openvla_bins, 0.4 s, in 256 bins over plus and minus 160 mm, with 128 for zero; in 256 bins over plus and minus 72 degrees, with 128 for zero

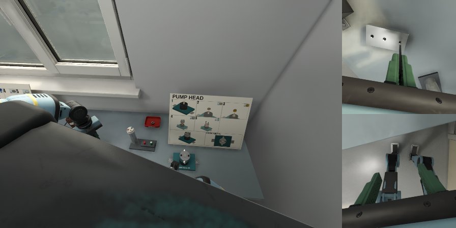R -11 322 508, 0 66 75, 100 5 -5, 70. L -392 131 715, 4 69 72, 67 -55 50, 4. Base. Head 22 48. Camera 721, 0 -67 -74

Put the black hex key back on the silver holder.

128 128 128 128 128 128 162 128 129 130 128 128 128 0 128 128 128 128 128
